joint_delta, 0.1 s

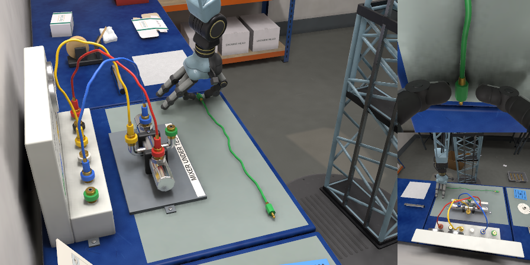R joints 6 81 -20 114 -26 -18 22, 459 -259 795, 0 -20 -98, 99 -10 2, 28, tips 0 -27 158, 30 124 157, 0 24 160, -30 125 157. Torso joints 817. Base. Camera 998 957 1574, -33 -75 -57, -91 40 0

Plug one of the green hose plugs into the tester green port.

R499512500490504497500501t500500500i500499500m500500500r500500500 B500500500
